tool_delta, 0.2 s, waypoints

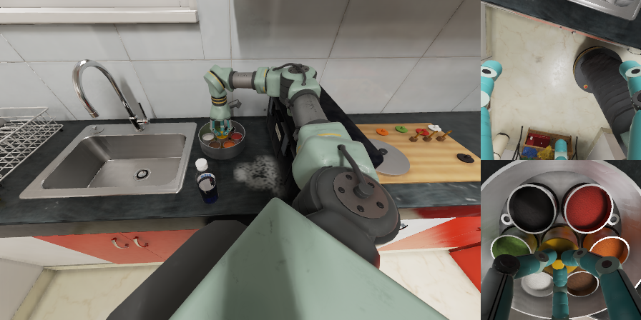R -82 471 594, 0 100 0, 4 0 -100, 9, tips 0 -14 145, 8 4 144, -12 6 145. L -497 109 110, 0 100 0, 67 0 74, 142, tips 0 82 147, 71 -41 147, -71 -41 147. Base. Head -48 48. Camera 544, 0 75 67, 100 0 0

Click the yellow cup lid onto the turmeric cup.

R501500507500500500491t499520489i486491490m520481483 L500500500
